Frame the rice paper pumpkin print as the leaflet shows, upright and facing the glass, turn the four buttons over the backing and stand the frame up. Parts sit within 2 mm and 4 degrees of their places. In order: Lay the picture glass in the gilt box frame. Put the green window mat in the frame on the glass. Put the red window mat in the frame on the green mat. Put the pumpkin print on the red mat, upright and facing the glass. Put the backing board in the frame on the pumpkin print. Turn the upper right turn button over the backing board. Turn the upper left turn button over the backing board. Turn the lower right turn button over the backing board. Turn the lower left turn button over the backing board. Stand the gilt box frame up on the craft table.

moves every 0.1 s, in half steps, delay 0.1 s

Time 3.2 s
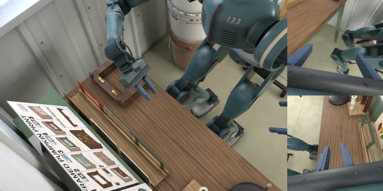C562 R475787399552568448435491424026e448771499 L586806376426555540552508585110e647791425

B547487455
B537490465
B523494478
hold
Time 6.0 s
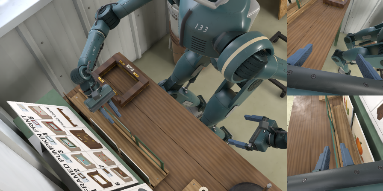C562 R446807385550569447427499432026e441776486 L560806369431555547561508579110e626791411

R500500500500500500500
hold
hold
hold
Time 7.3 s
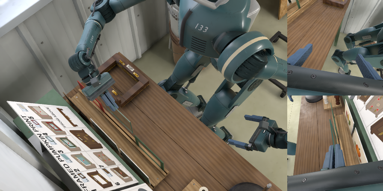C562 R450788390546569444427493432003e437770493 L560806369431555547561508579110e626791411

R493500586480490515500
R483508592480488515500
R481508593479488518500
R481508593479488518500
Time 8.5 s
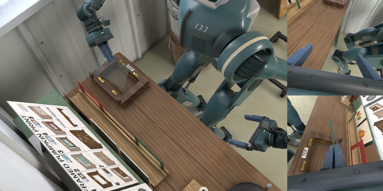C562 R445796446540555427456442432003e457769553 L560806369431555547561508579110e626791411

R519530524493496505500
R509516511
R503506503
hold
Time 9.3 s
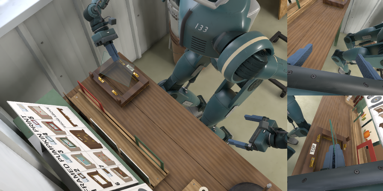C562 R447803450541554427459439432003e460768556 L560806369431555547561508579110e626791411

R500522500
R499516498500502500500
R500508496500506500500
R499502487498518501500e504486509
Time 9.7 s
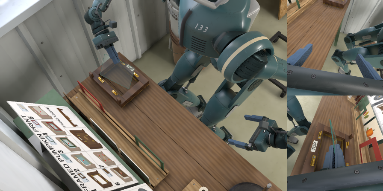C562 R447807449540555426458439433003e460770556 L560806369431555547561508579110e626791411

R498500479498528501500
R497502477499530498500
R495506478499528498500
R495510483498520501500
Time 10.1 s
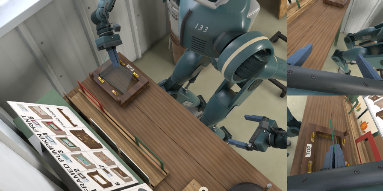C562 R446808445525554420447439442003e461767558 L560806369431555547561508579110e626791411

R495510489
R495506493500502500500
R496502495500500500523
R497500497500500500500
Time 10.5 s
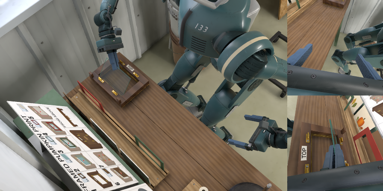C562 R445809443520554418443438446006e461768557 L560806369431555547561508579110e626791411

hold
hold
hold
hold
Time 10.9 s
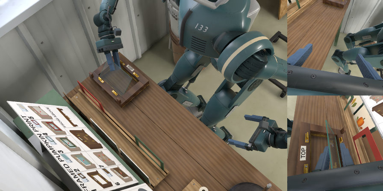C562 R445809443519554418443438446026e461769557 L560806369431555547561508579110e626791411

R501502502
R507512506
R514524512
R514534513
R514534513
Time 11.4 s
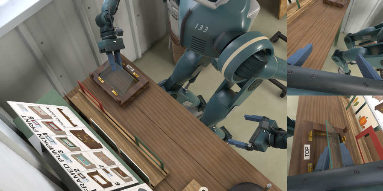C562 R447814445520554418443438446026e463769558 L560806369431555547561508579110e626791411

R516522517506500493500
R519508518510500489500
R518502516510500489500
R517502514509500490500
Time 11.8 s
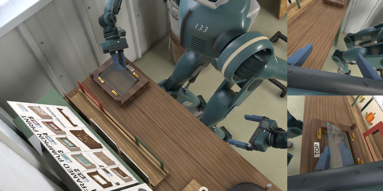C562 R451817449523557421439445442026e463767560 L560806369431555547561508579110e626791411

R514500513508500492500
R511498510505500496500
R508498508
R503500503501500497500
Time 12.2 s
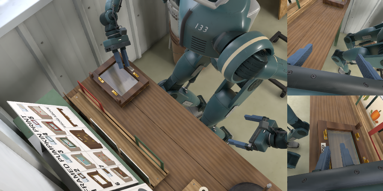C562 R453817451525559423437450441026e464764561 L560806369431555547561508579110e626791411

hold
R499500498500500500500
hold
R502496499
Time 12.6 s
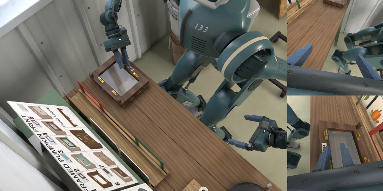C562 R453817451525559424437450440026e464765561 L560806369431555547561508579110e626791411

R503478492
R504456483
R510438467502500499500
R517432449503500497500
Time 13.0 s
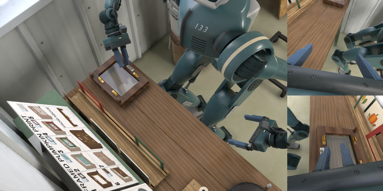C562 R454810448525560424437450440026e463764560 L560806369431555547561508579110e626791411

R525448426506500493500
R531470410509500490500
R534480402512500486500
R533484401512502486500
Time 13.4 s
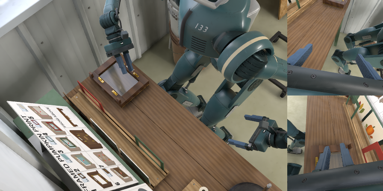C562 R460801431529562427435457438026e455773548 L560806369431555547561508579110e626791411

R534484398512502486500
R534484398512500486500
R535484400510500487500
R535484400510500489500
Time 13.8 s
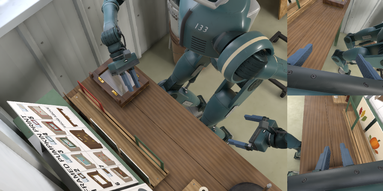C562 R467798409535566433431470435026e445782521 L560806369431555547561508579110e626791411

R535484400512500488500
R535484400512500486500
R536484402510500487500
R535486404510502489500
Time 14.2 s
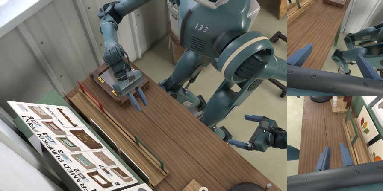C562 R474794387541568439428482433026e442782494 L560806369431555547561508579110e626791411

R529488422509502490500
R519490444506500493500
R507494471503500497500
R502498490
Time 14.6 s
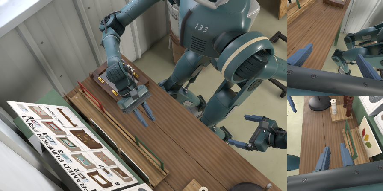C562 R480792372545569443427491432026e445778474 L560806369431555547561508579110e626791411

hold
hold
R497502488
R497506473501500497500
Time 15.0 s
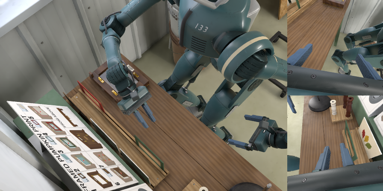C562 R479792371545569443427491432026e446778472 L560806369431555547561508579110e626791411

R496508456505500496500
R496510445507500495500
R493514444505500496500
R491518449505500496500
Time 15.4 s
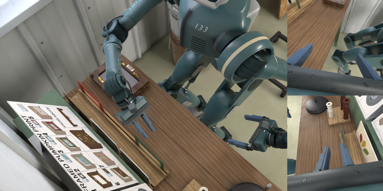C562 R478794360547569446427496432026e450775462 L560806369431555547561508579110e626791411

R486524462505500496500
R485528476
R488534488
R496536495500502500500
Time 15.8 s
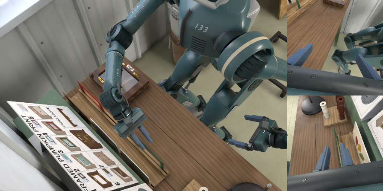C562 R476799354549569447427499432026e454774457 L560806369431555547561508579110e626791411

R497534499
R497528499
R497520499500500500500
R499512498
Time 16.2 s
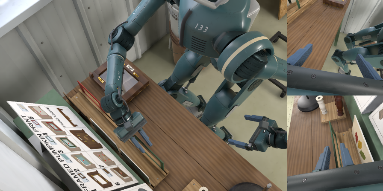C562 R475806354549569447427500432026e455777457 L560806369431555547561508579110e626791411

hold
hold
R500500500500500500474
hold
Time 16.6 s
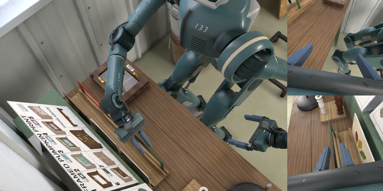C562 R475807353549569447427500432021e456778456 L560806369431555547561508579110e626791411

hold
hold
hold
hold
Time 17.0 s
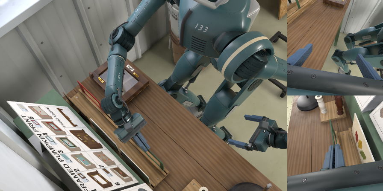C562 R475807353549569447427500432002e456778456 L560806369431555547561508579110e626791411

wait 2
R501476502
R502450504
R500428509498500501500
R496422521496498502500
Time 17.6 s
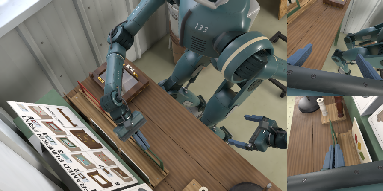C562 R475802354549569447427500432002e454775457 L560806369431555547561508579110e626791411

R487438545493496505500
R475466568491494508500
R467488584489494509500
R462500595487492510500
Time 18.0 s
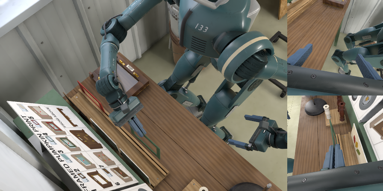C562 R472789365547569444429492430002e445774470 L560806369431555547561508579110e626791411

R460504600485490511500
R459506603486490513500
R459506601486492513500
R460506600486492513500
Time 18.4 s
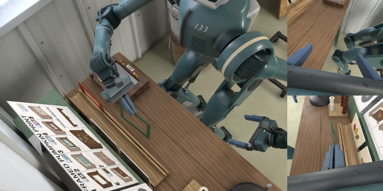C562 R463789387544566440434478428002e440778494 L560806369431555547561508579110e626791411

R460506600486492513500
R460506600486490513500
R459506601485490511500
R459506601485492511500
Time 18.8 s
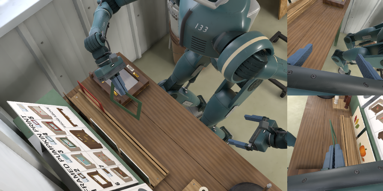C562 R456790406542564436441466427002e441780512 L560806369431555547561508579110e626791411

R460506600486492513500
R460506600488492512500
R460506600488492512500
R465510596486492513500
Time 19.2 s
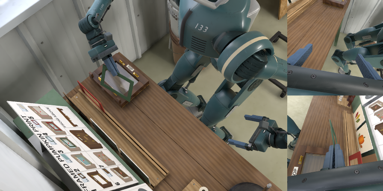C562 R447791431541560431450452428002e450776539 L560806369431555547561508579110e626791411

R486526583485492511500
R506540565487492510500
R517542545490494507500
R518534527493496505500
